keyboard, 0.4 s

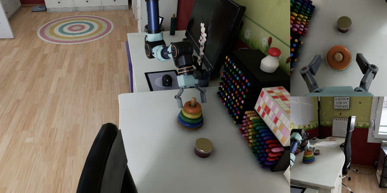R 198 608 696, 20 79 -58, -94 0 -33, 96. Camera 705, 0 63 78, 100 0 0

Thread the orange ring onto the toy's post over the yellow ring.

> a3 r64 w9
